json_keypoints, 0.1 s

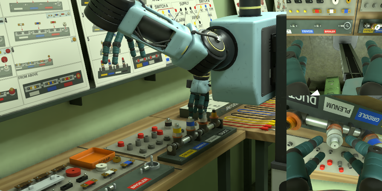R 375 -232 105, 11 3 -99, -28 96 0, 39, tips 18 -28 131, 19 28 131, -19 27 131, -19 -27 131. L 359 202 388, 0 0 -100, 0 -100 0, 112, tips 19 66 131, 19 -66 131, -19 -66 131, -19 66 131. Base. Camera -544 1279 597, 60 -77 -23, -79 -60 -5
{"right": {"points": [361.7, -235.8, 224.5, 383.6, -260.2, 105.3, 367.2, -203.1, 105.4], "thumb": [18.2, -27.9, 131.2], "index": [18.6, 27.7, 130.8], "middle": [-18.6, 27.4, 131.1], "ring": [-18.6, -27.2, 130.9]}, "left": {"points": [359.2, 202.0, 508.4, 359.1, 136.1, 388.5, 358.8, 267.8, 388.4], "thumb": [18.6, 66.1, 131.0], "index": [18.6, -66.1, 131.1], "middle": [-18.6, -66.1, 131.0], "ring": [-18.6, 66.1, 131.0]}, "base": [0.0, 0.0, 0.000]}

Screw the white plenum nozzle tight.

{"right": {"points": [361.5, -233.0, 224.1, 393.0, -241.7, 104.9, 347.3, -204.0, 104.8], "thumb": [18.2, -27.8, 131.2], "index": [18.6, 27.6, 130.9], "middle": [-18.6, 27.5, 131.1], "ring": [-18.6, -27.4, 130.3]}, "left": {"points": [358.9, 202.1, 508.4, 358.9, 136.2, 388.4, 358.7, 267.9, 388.3]}}
